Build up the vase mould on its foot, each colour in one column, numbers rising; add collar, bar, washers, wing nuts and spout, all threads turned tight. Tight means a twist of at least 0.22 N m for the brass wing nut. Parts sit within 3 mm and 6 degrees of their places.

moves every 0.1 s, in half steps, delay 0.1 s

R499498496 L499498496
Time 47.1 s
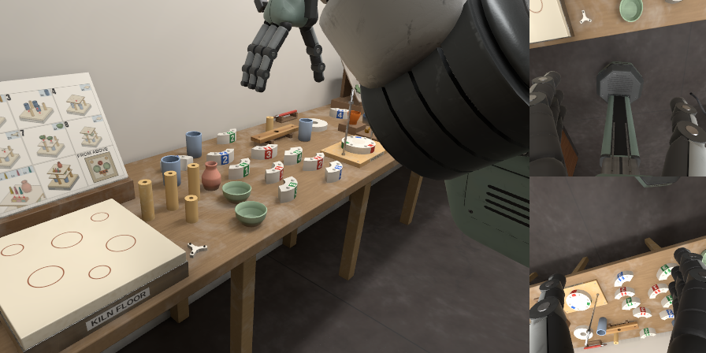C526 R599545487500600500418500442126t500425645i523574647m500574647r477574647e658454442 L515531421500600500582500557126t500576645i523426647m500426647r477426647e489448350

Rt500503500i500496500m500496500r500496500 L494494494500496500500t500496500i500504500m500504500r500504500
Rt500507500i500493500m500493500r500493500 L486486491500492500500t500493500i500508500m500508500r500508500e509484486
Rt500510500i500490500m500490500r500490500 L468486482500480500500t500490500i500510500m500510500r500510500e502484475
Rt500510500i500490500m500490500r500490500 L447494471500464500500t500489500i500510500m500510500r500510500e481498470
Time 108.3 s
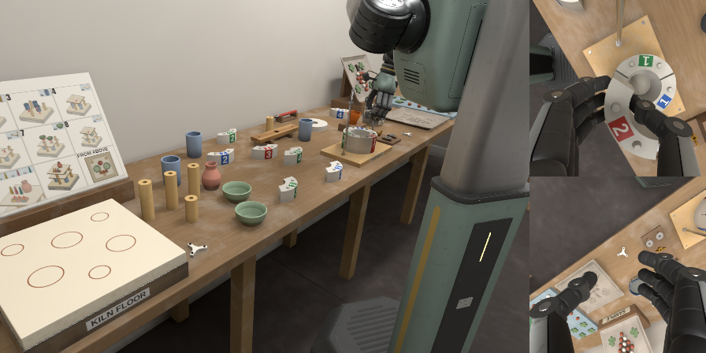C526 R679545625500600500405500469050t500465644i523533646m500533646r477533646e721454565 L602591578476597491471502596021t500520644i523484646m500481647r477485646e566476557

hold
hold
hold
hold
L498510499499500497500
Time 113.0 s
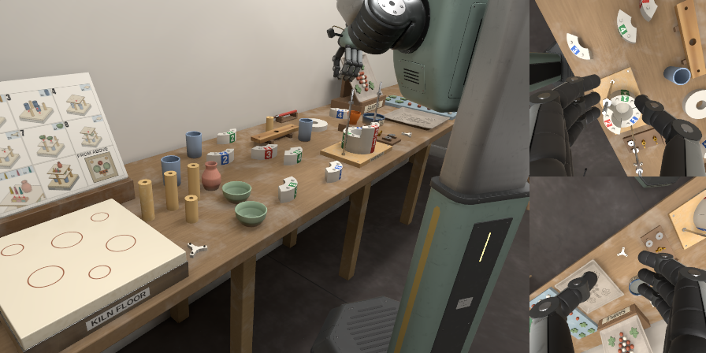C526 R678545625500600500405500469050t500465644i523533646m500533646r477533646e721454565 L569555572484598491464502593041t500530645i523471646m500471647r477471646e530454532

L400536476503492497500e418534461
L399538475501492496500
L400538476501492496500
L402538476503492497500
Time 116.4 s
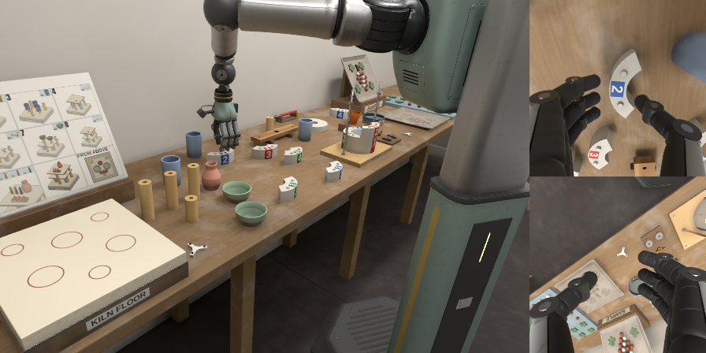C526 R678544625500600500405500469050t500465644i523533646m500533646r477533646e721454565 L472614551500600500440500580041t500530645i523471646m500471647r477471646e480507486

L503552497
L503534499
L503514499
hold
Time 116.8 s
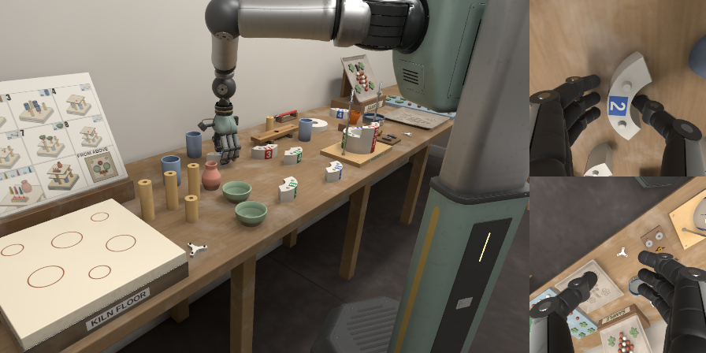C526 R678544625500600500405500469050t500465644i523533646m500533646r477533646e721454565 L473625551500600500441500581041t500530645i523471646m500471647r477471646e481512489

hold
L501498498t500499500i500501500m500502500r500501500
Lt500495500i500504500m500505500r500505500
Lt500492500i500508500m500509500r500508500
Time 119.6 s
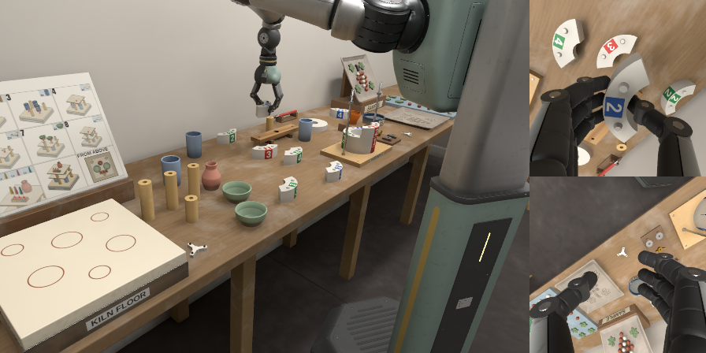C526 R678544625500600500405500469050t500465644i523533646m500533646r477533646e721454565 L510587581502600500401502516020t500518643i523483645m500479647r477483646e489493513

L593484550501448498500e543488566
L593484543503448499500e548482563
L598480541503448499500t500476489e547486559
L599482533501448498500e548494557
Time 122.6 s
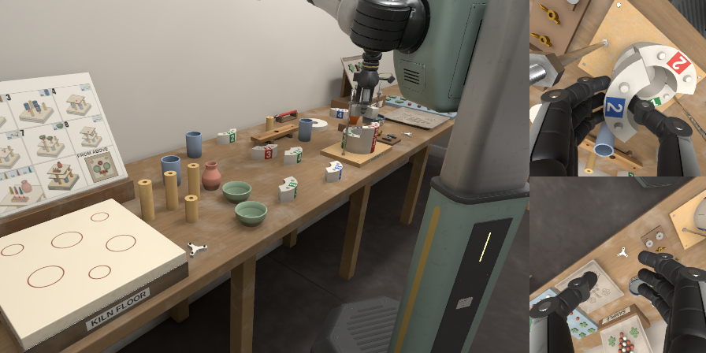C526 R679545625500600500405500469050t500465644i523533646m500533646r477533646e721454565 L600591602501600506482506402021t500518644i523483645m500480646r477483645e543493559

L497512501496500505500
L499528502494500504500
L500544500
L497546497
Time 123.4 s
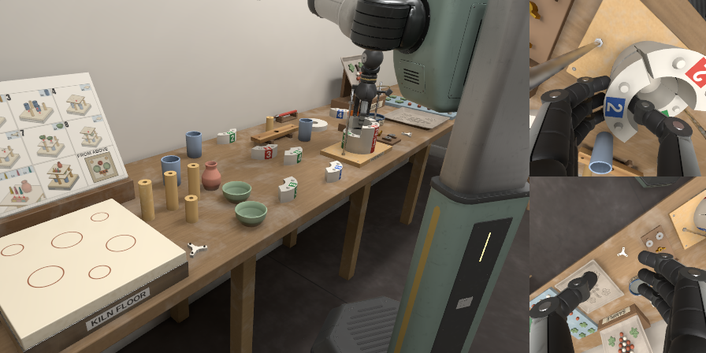C526 R679545625500600500405500469050t500465644i523533646m500533646r477533646e721454565 L600603603499600503482502402021t500518644i523483645m500480646r477483645e547501561

L499504497
hold
Li500510497r500514494
hold
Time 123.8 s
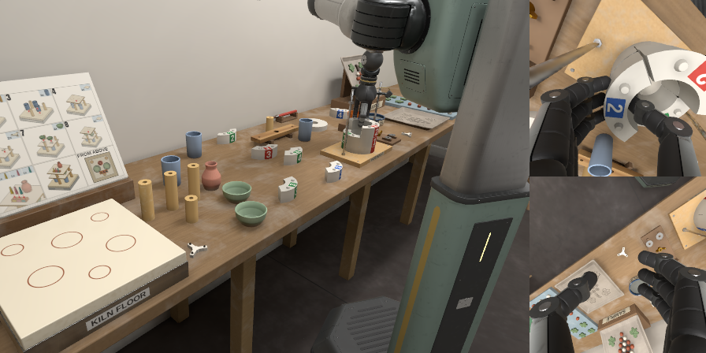C526 R679544625500600500405500469050t500465644i523533646m500533646r477533646e721454565 L600604602499600503482503402021t500518644i523484645m500480646r477483645e547502561

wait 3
Lt500487495i500506498m500511496r500508497
Lt500499500i500501500m500501500r500501500
Lt500501500i500499500m500499500r500499500
hold
Lt500500499i500499500m500499500r500499500
L499502497i500498500m500499500r500499500
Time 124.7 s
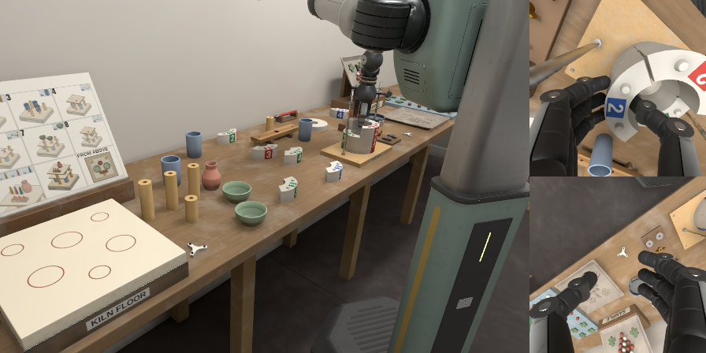C526 R679545625500600500405500469050t500465644i523533646m500533646r477533646e721454565 L600604602499600503482503402024t500521644i523483645m500479647r477482646e547502561

Lt500504500i500495500m500495500r500495500
Lt500507501i500494501r500493501
Lt500508501i500494501
Lt500505501
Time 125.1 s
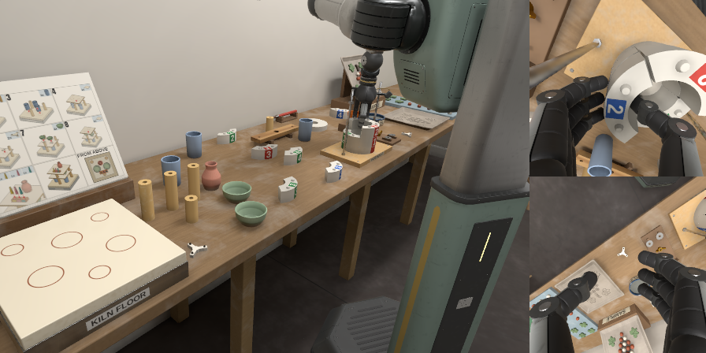C526 R679545625500600500405500469050t500465644i523533646m500533646r477533646e721454565 L600605603499600503482502402031t500523644i523479645m500475647r477478646e547502561

Li500497501r500498500
hold
Lr500499500
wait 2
L499482497t500502500i500497500m500498500r500497500
L499464497e499476497
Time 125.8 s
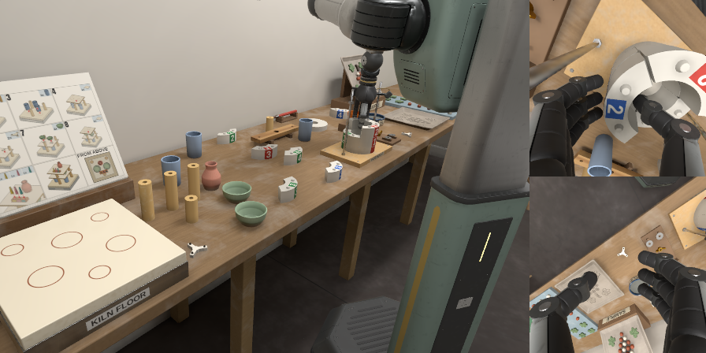C526 R679545625500600500405500469050t500465644i523533646m500533646r477533646e721454565 L600605602499600503482502402037t500528645i523474646m500473647r477474646e547502561

L496436499t500502500m500498500e500454494
L491414497500504500500
L475406498500512500500
L456408499498522499500
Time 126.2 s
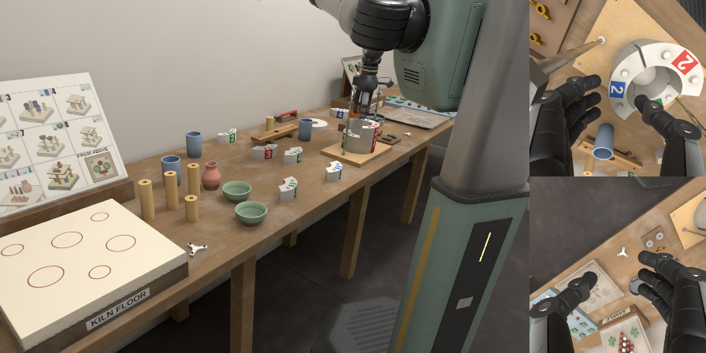C526 R679545625500600499405500469050t500465644i523533646m500533646r477533646e721454565 L599592602499600503481503402041t500530645i523471647m500472647r477472646e545493560

L431434497496534501500
L410462498496544501500
L398486500496550501500e447476469
L399504498497550501500e454486473
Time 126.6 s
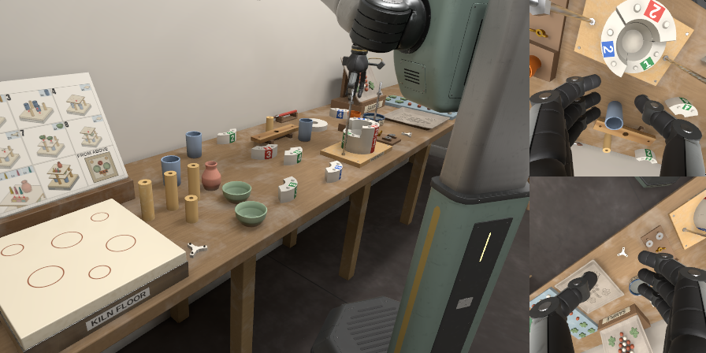C526 R679544625500600500405500469050t500465644i523533646m500533646r477533646e721454565 L585578602499600501457501410041t500530645i523471647m500471647r477471646e535483553

L395512497497552503500e456490474
L397514498497552503500e462494476
L397514498497552503500e464498477
L397514498497550503500e467498478
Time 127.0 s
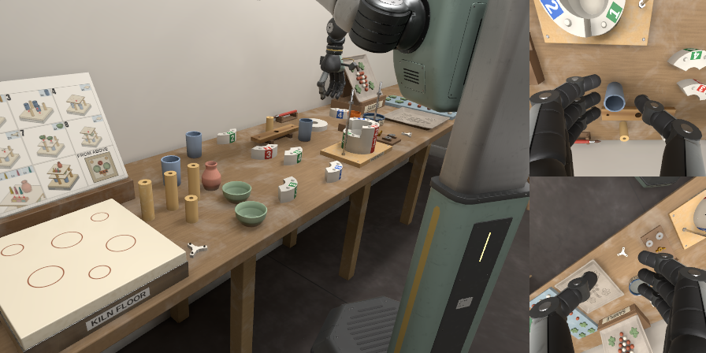C526 R679544625500600500405500469050t500465644i523533646m500533646r477533646e721454565 L565579603498600500430498429041t500530645i523471647m500471647r477471646e524480547

L399514498499550502500e465506479
L397516498499552502500e461516478
L396516495499552504500e462524480
L395514497499554504500e465522479
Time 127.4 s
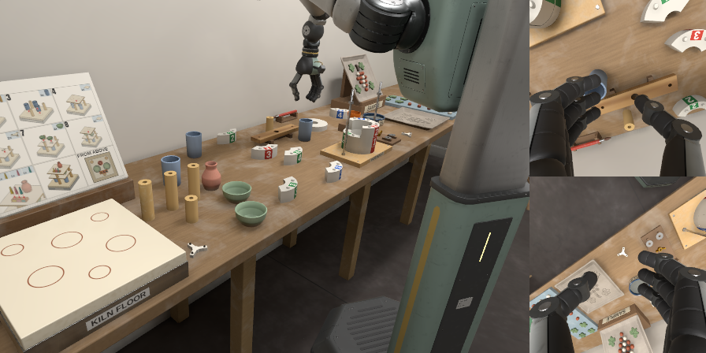C526 R679545625500600500405500469050t500465644i523533646m500533646r477533646e721454565 L543583603496600499408497461041t500530645i523471647m500471647r477471646e515481541

L397514498499554504500e467524480
L397516498501552504500e467528480
L399514497501552504500e469530481
L398514496501554504500e471532481
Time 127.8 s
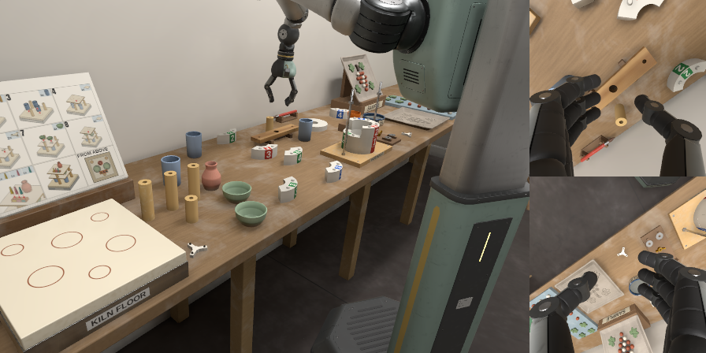C526 R678544625500600500405500469050t500465644i523533646m500533646r477533646e721454565 L518587603494600501400494504041t500530645i523471647m500471647r477471646e507486535

L397514498501554504500e472536482
L399516497501552504500e477536486
L398518496501552504500e479538486
L401520497501550503500e486538493
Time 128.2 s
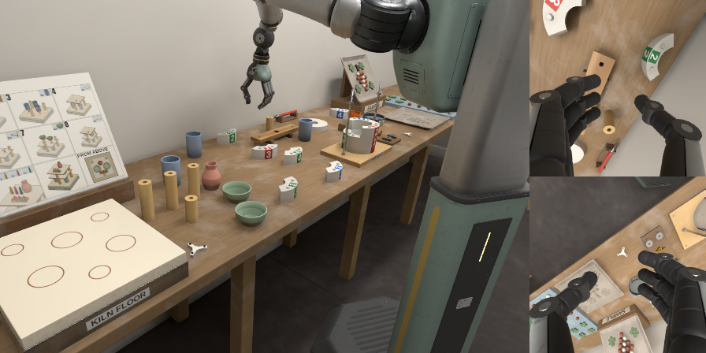C526 R678544625500600500405500469050t500465644i523533646m500533646r477533646e721454565 L495590603492600504410491543041t500530645i523471647m500471647r477471646e500493530

L408532497501548503500e492540499
L420540497503542503500e495546502
L448540499501528503500e499546508
L478532496501514503500
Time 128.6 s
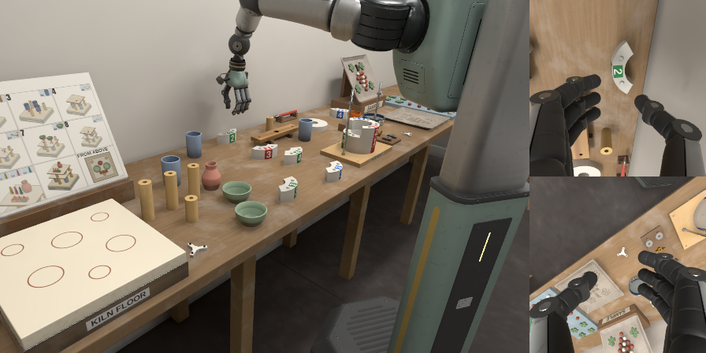C526 R678544625500600500405500469050t500465644i523533646m500533646r477533646e721454565 L474597603492599508430488571041t500530645i523471647m500471647r477471646e497501529

L494518498
hold
hold
hold
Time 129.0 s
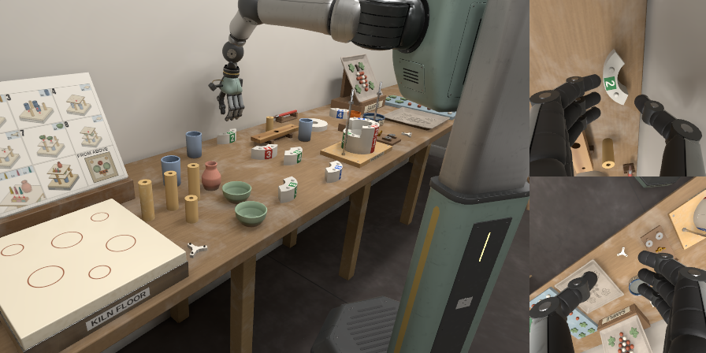C526 R678544625500600500405500469050t500465644i523533646m500533646r477533646e721454565 L471602603492599509435487575041t500530645i523471647m500471647r477471646e497505529

hold
hold
L503498497
L505496498
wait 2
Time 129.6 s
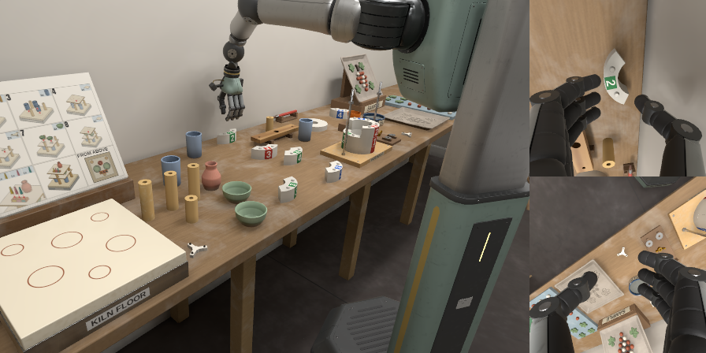C526 R678544625500600500405500469050t500465644i523533646m500533646r477533646e721454565 L471602603492599509435487575041t500530645i523471647m500471647r477471646e497505529

hold
L501510496
L502526494
L505550493500498500500
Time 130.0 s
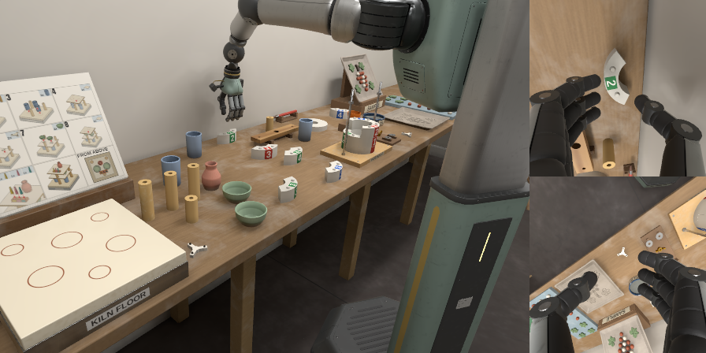C526 R678544625500600500405500469050t500465644i523533646m500533646r477533646e721454565 L472604603492599509435487575041t500530645i523471647m500471647r477471646e497505529

L505568491
L503572492
L501566496
L503548497
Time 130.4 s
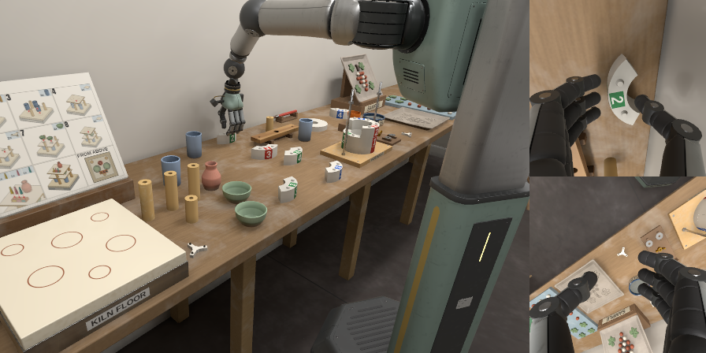C526 R678544625500600500405500469050t500465644i523533646m500533646r477533646e721454565 L472618602492599509434488574041t500530645i523471647m500471647r477471646e498513530

L503530497
L501510498
L501502496
hold
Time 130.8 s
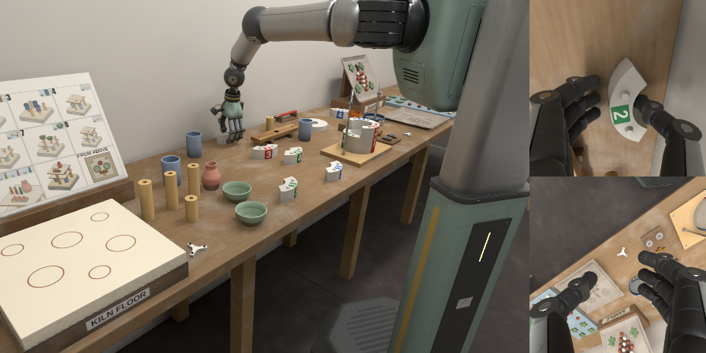C526 R678544625500600500405500469050t500465644i523533646m500533646r477533646e721454565 L472624602492599509434487574041t500530645i523471647m500471647r477471646e500518532

L501498498t500499500i500502500m500502500r500502500
Lt500495500i500505500m500505500r500505500
Lt500492500i500508500m500509500r500508500
Lt500489500i500510500m500511500r500510500
Lt500497500i500502500m500502500r500502500
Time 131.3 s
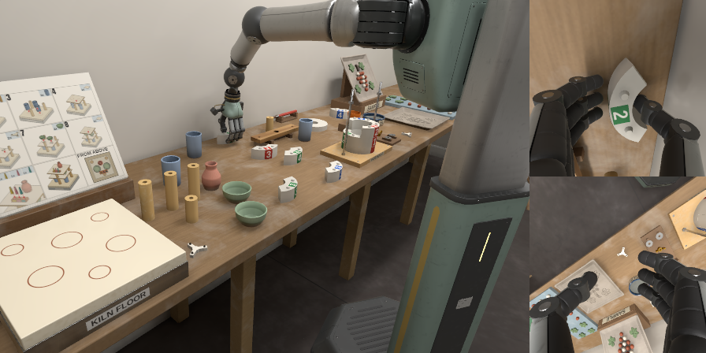C526 R678544625500600500405500469050t500465644i523533646m500533646r477533646e721454565 L472624602492599509434487574033t500527645i523475647m500476647r477476647e500518532

Lt500488496i500505498m500505498r500505498
Lt500478490i500510496m500510496r500510496
Lt500471485i500515495m500516494r500515495
Lt500475487i500513495m500518493r500512496
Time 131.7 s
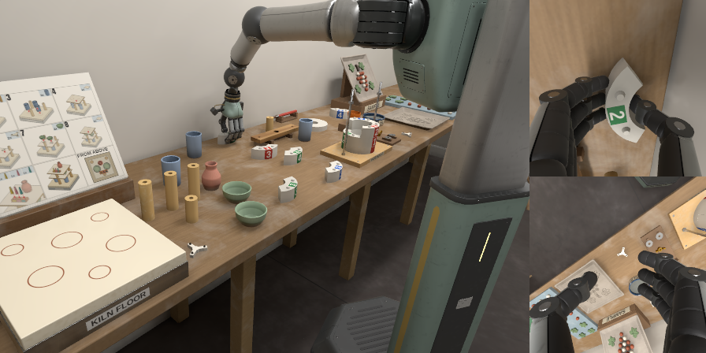C526 R678544625500600500405500469050t500465644i523533646m500533646r477533646e721454565 L472624602492599509434487574023t500520644i523481646m500479646r477481646e500518532

Lt500474487i500515495m500521492r500514495
hold
hold
L503482499
L504464499
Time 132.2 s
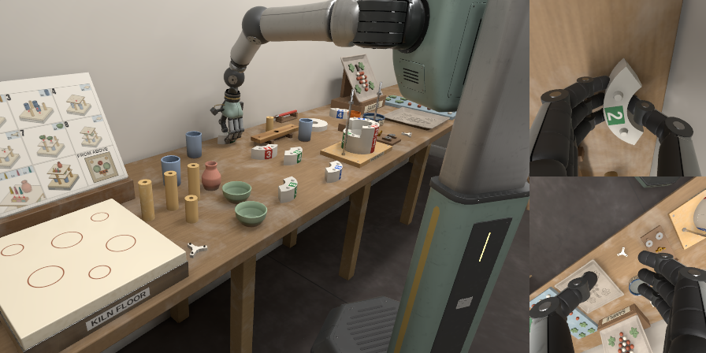C526 R678544625500600500405500469050t500465644i523533646m500533646r477533646e721454565 L472624602492599509434487574020t500517643i523483645m500480646r477484645e500518532

L508434501500504500500
L518412502501510498500
L532404505501516498500
L548408508498524499500
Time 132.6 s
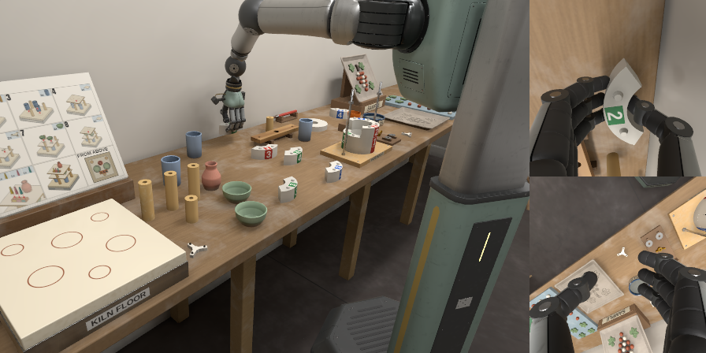C526 R678544625500600500405500469050t500465644i523533646m500533646r477533646e721454565 L474612603492599510437488576020t500517643i523483645m500480646r477484645e497510529

L561420513496532499500
L576432520496540499500e519452517
L586448522498546499500
L592460522498548499500
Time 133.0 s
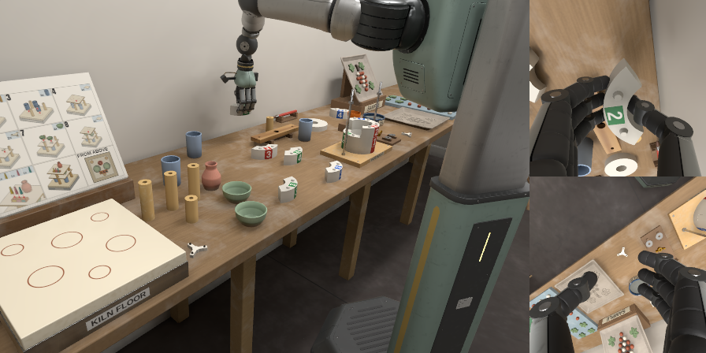C526 R678544625500600500405500469050t500465644i523533646m500533646r477533646e721454565 L487594606495599510457489589020t500517643i523483645m500480646r477484645e498499529

L595472520497550497500
L596478521497552497500
L596482517498550499500
L594480510498550499500t500475488i500515494m500521492r500514495
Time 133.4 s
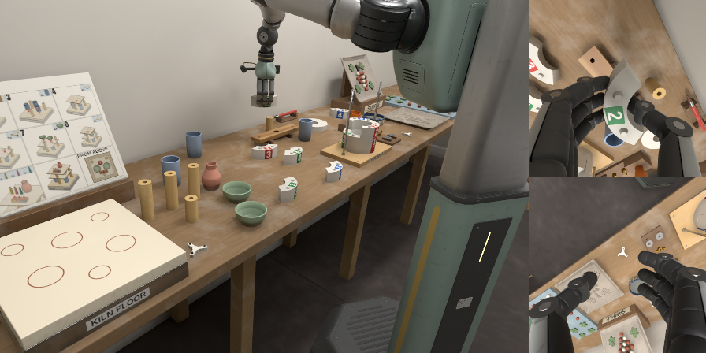C526 R678544625500600500405500469050t500465644i523533646m500533646r477533646e721454565 L508588611500600509493491599020t500517643i523483645m500480646r477484645e503493534

L593480501498552499500
L595482495498552499500
L591482489498550499500e533474522
L591480483496550499500e534474523
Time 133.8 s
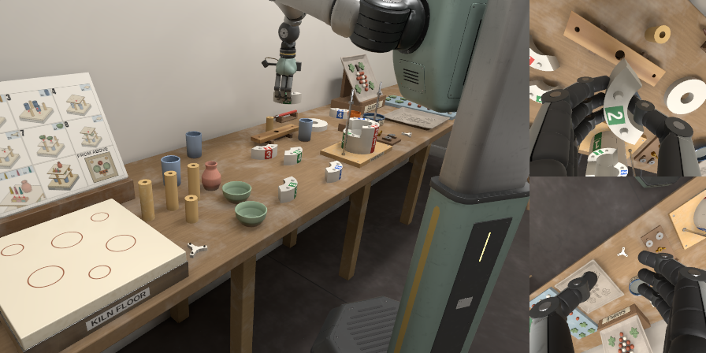C526 R678545625500600500405500469050t500465644i523533646m500533646r477533646e721454565 L528584612502600507532493595020t500518643i523483645m500480646r477484645e509489538

L591480477497552501500
L591482470497552501500
L589482463498552499500
L587482458498550499500
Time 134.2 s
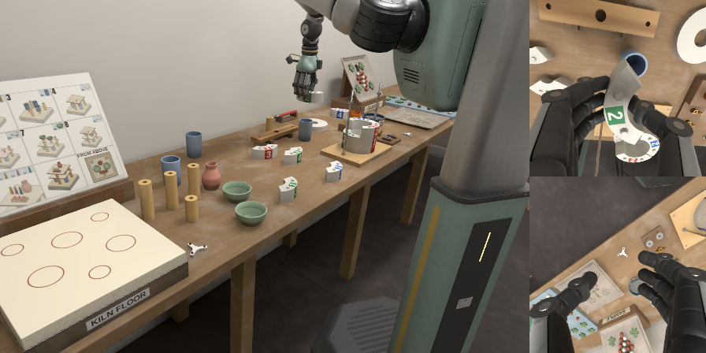C526 R679545625500600499405500469050t500465644i523533646m500533646r477533646e721454565 L548581607503600504566495575020t500518643i523483645m500480646r477484645e515484542

L586484454497550501500
L587490452499550502500
L589500451499552502500
L585512451497550501500
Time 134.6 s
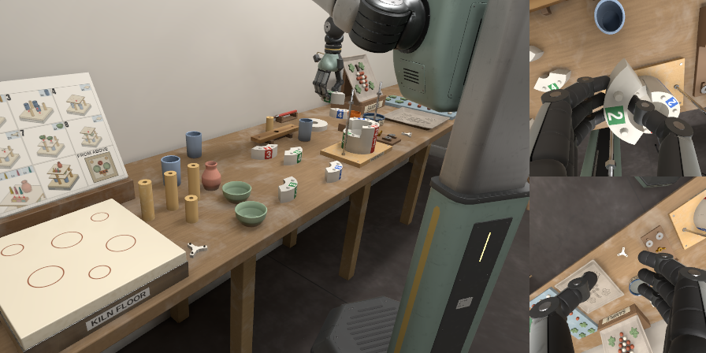C526 R679544625500600500405500469050t500465644i523533646m500533646r477533646e721454565 L568578598503600502589497545020t500518643i523483645m500480646r477484645e521479544

L570534459498542499500e542504525
L556554467500534500500e539520528
L533552480500520500500
L512538489
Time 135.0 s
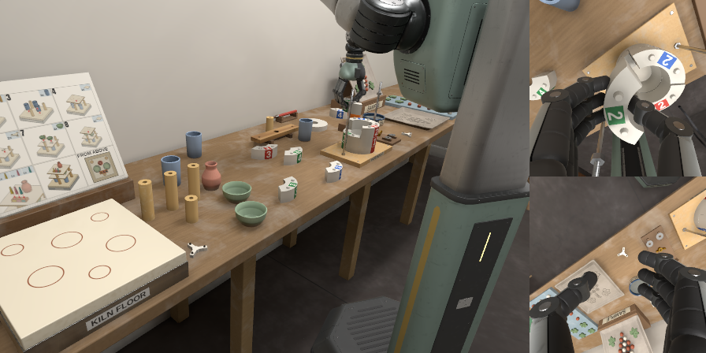C526 R679545625500600500405500469050t500465644i523533646m500533646r477533646e721454565 L583584590502600500599498516020t500518643i523483645m500480646r477484645e530480550

L499518496t500475489i500515494r500515494
hold
hold
hold
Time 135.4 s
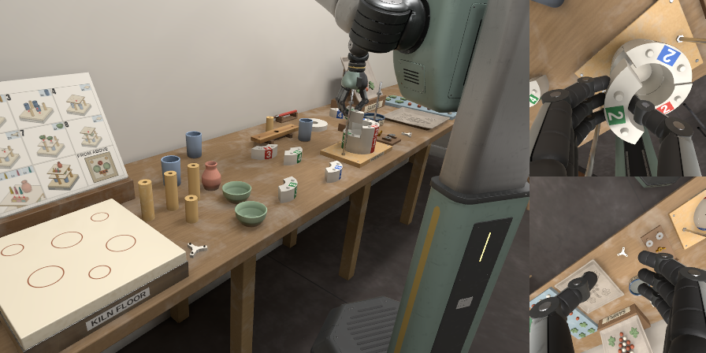C526 R678545625500600500405500469050t500465644i523533646m500533646r477533646e721454565 L586591588502600500599498510020t500518643i523484645m500480646r477484645e531483552

Lt500476489r500513495
L499498497
L497498497i500513495m500519493
Lt500477490
L497498497
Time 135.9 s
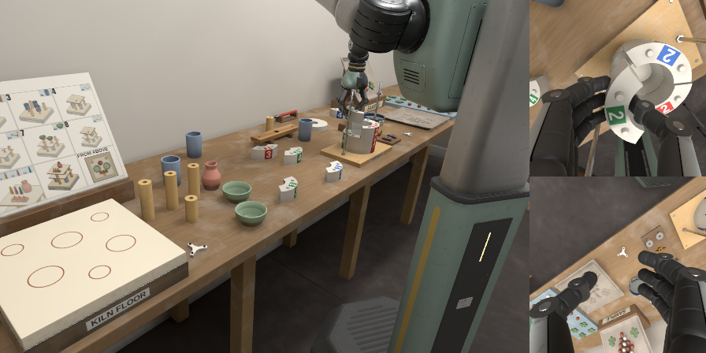C526 R679545625500600500405500469050t500465644i523533646m500533646r477533646e721454565 L586591588502600500599498510020t500518644i523484645m500480646r477484645e531483552

hold
Lm500518493r500512495
Lt500477490
L499502497501502498500t500478490i500512495
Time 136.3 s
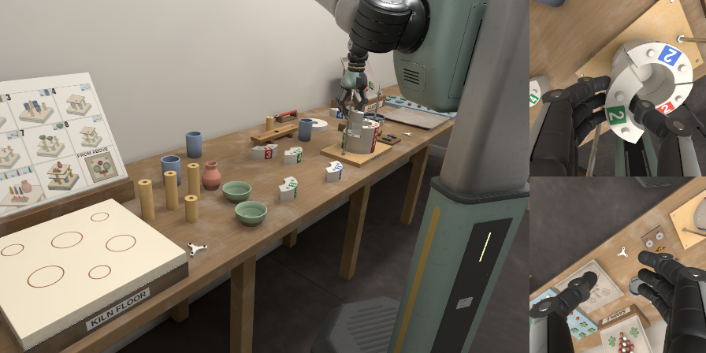C526 R679545625500600500405500469050t500465644i523533646m500533646r477533646e721454565 L585591588502600500599498511020t500519644i523484645m500480646r477485645e530483551

L496510499500502494500
L494524498499500491500
L494540498501500492500
L500544500
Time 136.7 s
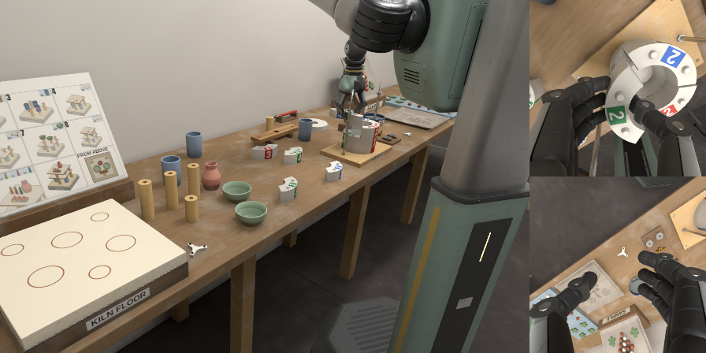C526 R679545625500600500405500469050t500465644i523533646m500533646r477533646e721454565 L585595588506600499599494510020t500519644i523484645m500481646r477485645e528486551

L503540499
L505530498
L501520496500500500500
L499512496
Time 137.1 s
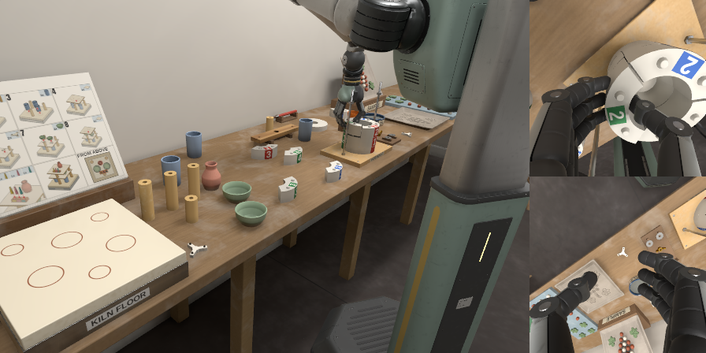C526 R679545625500600500405500469050t500465644i523533646m500533646r477533646e721454565 L586604589507600500599493509020t500519644i523484645m500481646r477485645e528492553

hold
hold
hold
hold
L499502497t500488496i500506498m500509497r500506498
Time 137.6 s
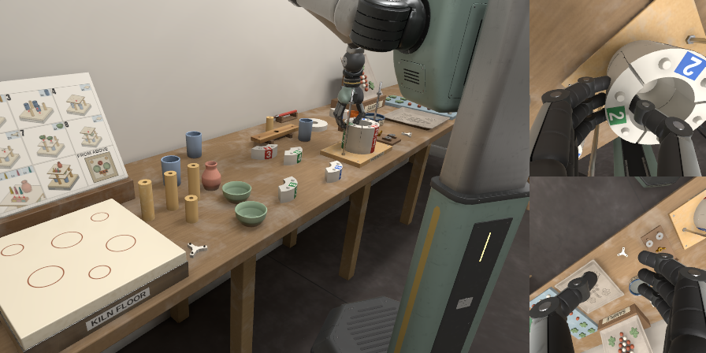C526 R679545625500600500405500469050t500465644i523533646m500533646r477533646e721454565 L586604589507600500599493509020t500519644i523484645m500481646r477485645e528493553

Lt500501500i500501500m500501500r500501500
Li500499500m500499500r500499500
hold
L499502497t500500499i500499500m500499500r500499500
Lt500501500i500499500m500499500r500499500
Lt500504500i500494500m500495500r500494500
Lt500507501i500493501m500495500r500491501
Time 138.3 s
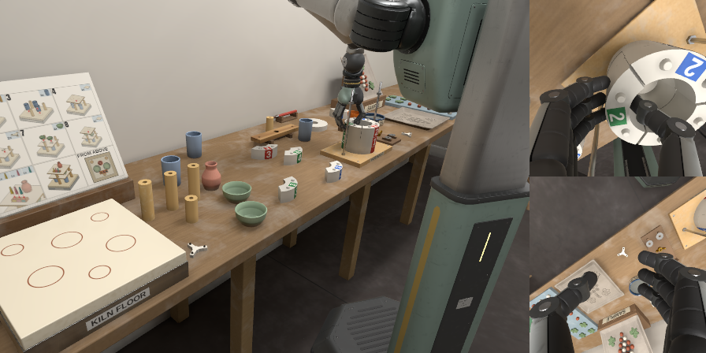C526 R679545625500600500405500469050t500465644i523533646m500533646r477533646e721454565 L586605589507600500599493509025t500522644i523482645m500479646r477483645e528493553

Lt500507501i500493501r500493501
Lt500504501
Lr500498500
Lr500499500
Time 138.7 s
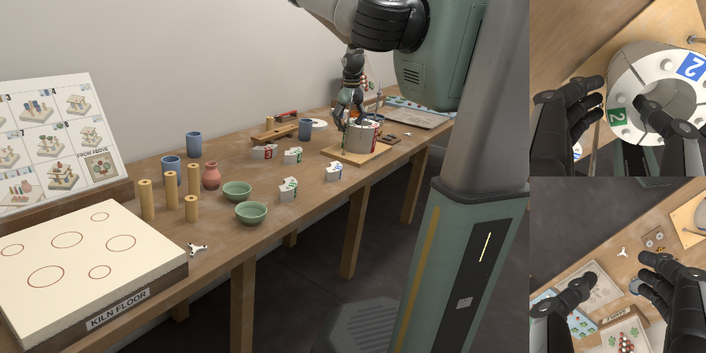C526 R679545625500600500405500469050t500465644i523533646m500533646r477533646e721454565 L586605589507600500599493509037t500528645i523475646m500474646r477474646e528494553

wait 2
L499482497t500504500i500495501m500496500r500496501
L499462497t500507500i500492501m500493500r500492501
L497434497t500509500i500491500m500492500r500491500
L491414495500496500500
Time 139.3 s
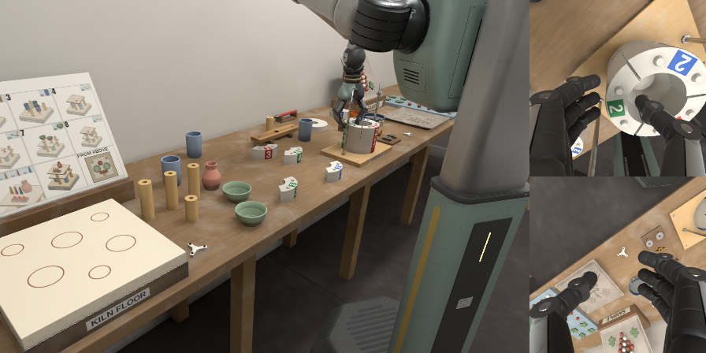C526 R679545625500600500405500469050t500465644i523533646m500533646r477533646e721454565 L586599589507600500599493509045t500532645i523469647m500469647r477470647e528491553

L477406492500486500500t500504500
L460416488499474502500e467450461
L439452481499462502500e457472459
L425484478499452502500
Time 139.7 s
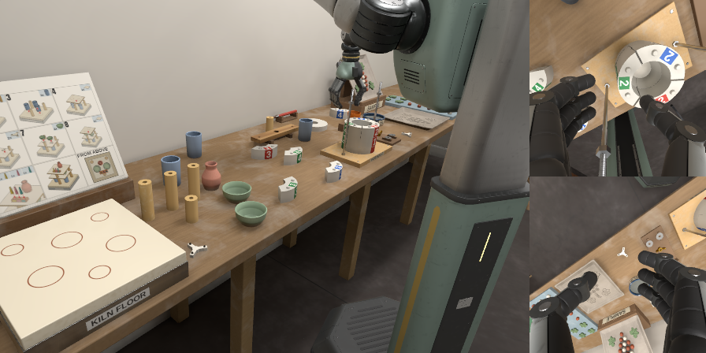C526 R679545625500600500405500469050t500465644i523533646m500533646r477533646e721454565 L579581587507600501597493523053t500537645i523465646m500465646r477465646e522480546

L418512475499448502500
L418528475499448502500
L418534473499448502500
L420534474499448504500
